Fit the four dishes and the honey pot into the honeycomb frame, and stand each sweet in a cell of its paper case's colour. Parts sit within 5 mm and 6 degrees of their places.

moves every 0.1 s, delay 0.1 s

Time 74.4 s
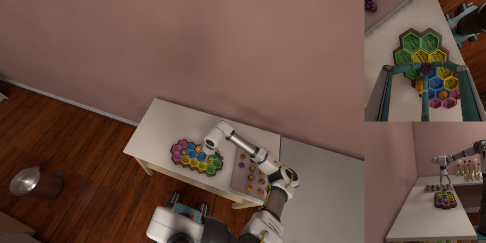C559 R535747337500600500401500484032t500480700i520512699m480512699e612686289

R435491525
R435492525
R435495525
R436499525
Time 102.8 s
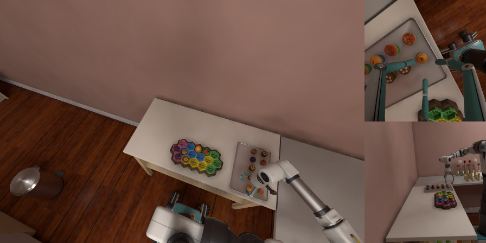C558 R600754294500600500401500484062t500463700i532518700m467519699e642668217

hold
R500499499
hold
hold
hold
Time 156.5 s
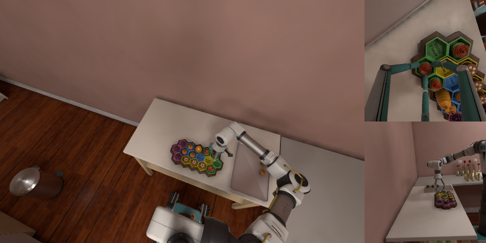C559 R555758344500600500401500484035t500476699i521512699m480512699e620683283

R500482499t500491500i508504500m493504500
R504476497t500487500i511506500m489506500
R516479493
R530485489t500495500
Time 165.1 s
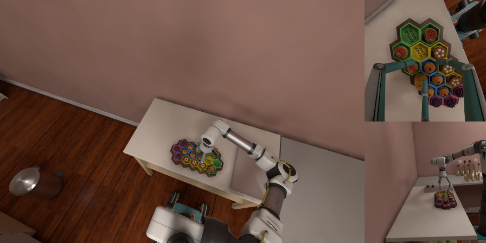C559 R537750339500600500401500484062t500462699i532519700m468519699e611682293

R566499494
R568501493
R568502494
R568502494
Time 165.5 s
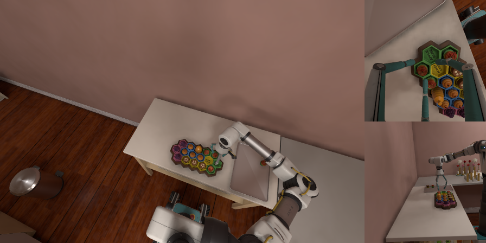C559 R563750337500600500401500484062t500462699i532519699m467519700e627679275

R568502494
R568502494
R568502493
R568502494e518488462
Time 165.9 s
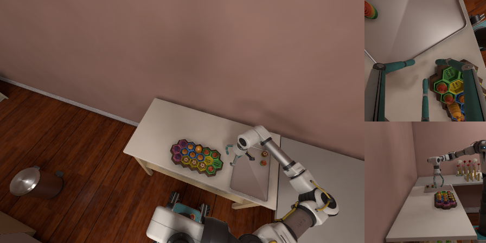C559 R587751335500600500401500484062t500462699i532519699m467519700e635676261

R568502494
R568502494
R568503494
R567504494
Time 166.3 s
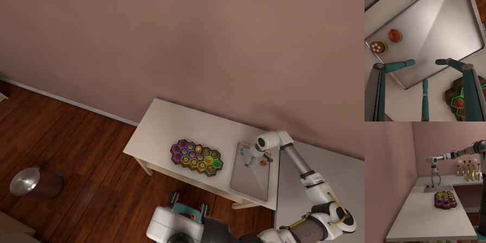C559 R608752334500600500401500484062t500462699i532519699m467519700e638673252

R564504494
R558504494
R544505495
R529505497
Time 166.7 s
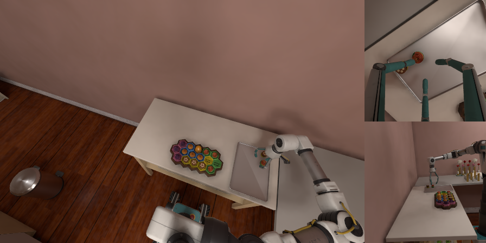C559 R630754332500600500401500484062t500462699i532519699m467519700e640671244

R514503498
hold
R500499499
hold
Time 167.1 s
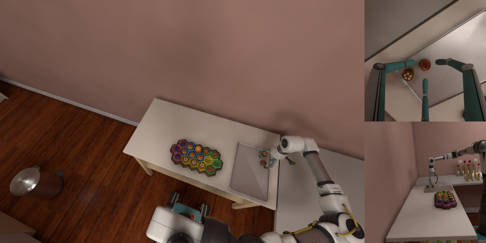C559 R636755331500600500401500484062t500462699i532519699m467519700e640671243

hold
R498504500t500505500i496498500m504497500
R498509500
R499513500t500505500i496498500m504497500
R499514500t500505500i496497500m505498500
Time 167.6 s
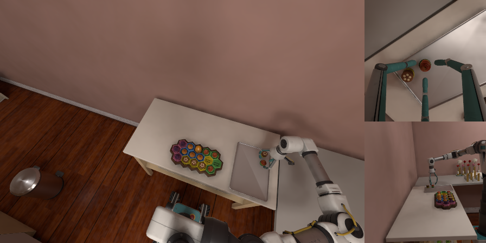C559 R636757331500600500401500484055t500467699i529517699m471517700e640672243

R499512500t500505500i496497500m505498500
R498509499t500505500i496497500m505498500
R498504500t500505500i496498500m504497500
Rt500505500i496498500m504497500
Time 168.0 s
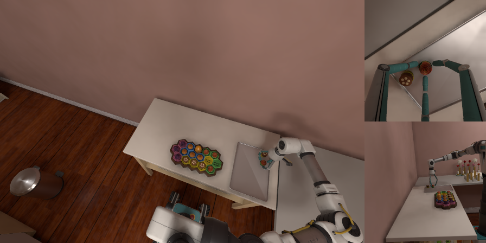C559 R636762332500600500401500484043t500473699i525514699m476514700e640674243

Rt500505500i496498500m504497500
Rt500505500i496498500m505498500
Rt500501500i496498500m505498500
R499499499t500503499i496498499m504497499
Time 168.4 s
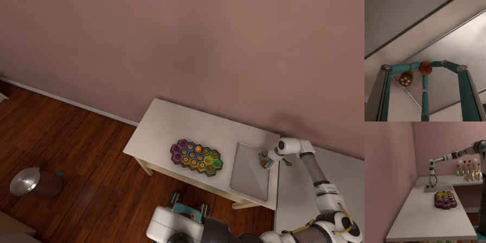C559 R636762332500600500401500484034t500478700i522512700m480512700e640674244

Rt500504499i494497498m505496498
R499499499m505497498
Ri495497498
hold
R499495499
R496490499
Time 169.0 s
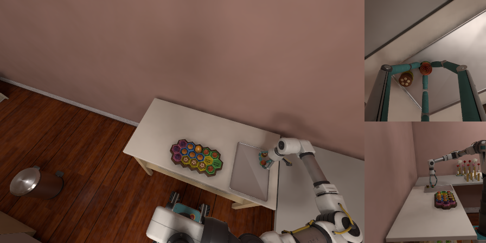C559 R636762332500600500401500484033t500478699i521512699m480511700e640674244

R486485499
R471482499
R454483499
R441484499e499496508
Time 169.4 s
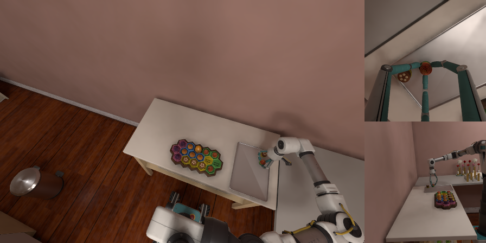C559 R632758331500600500401500484033t500478699i520512699m480511700e640673243

R433487498
R431489498
R430490498
R430491498
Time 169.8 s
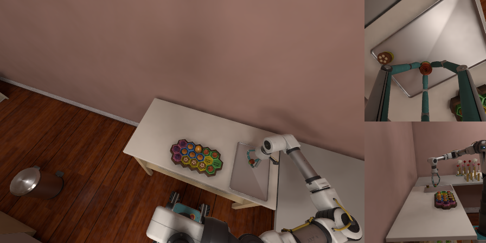C559 R611754331501600500401501484032t500478699i520512699m481511699e639672248

R429492497
R429492497
R430493497
R431494498
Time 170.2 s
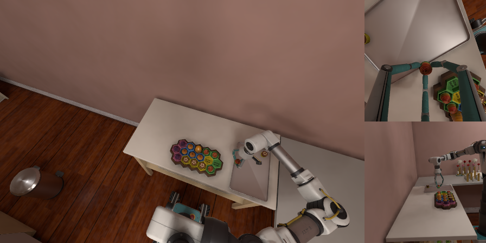C559 R586752331501600500401501484032t500478699i520512699m481511699e636675257

R434496498i497498500m504496499e480508537
R440500498
R456507498
R472514499i496497499
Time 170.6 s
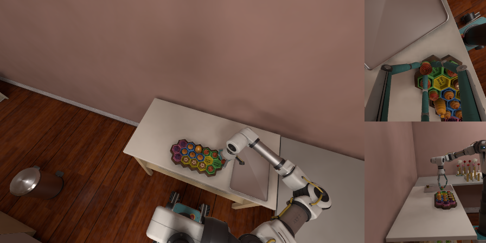C559 R564750330501600500401501484032t500478699i521512700m481511700e629679271

R487518499
R495517499
R499513499
R499508499
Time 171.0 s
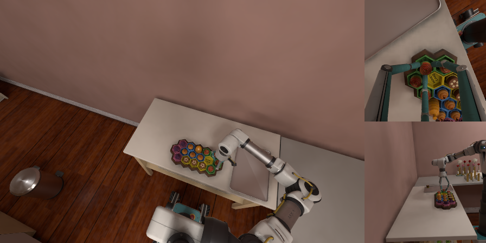C559 R557756330500600500401500484033t500478699i521512700m481511700e626682274

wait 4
Rm504498499
R499500499
hold
hold
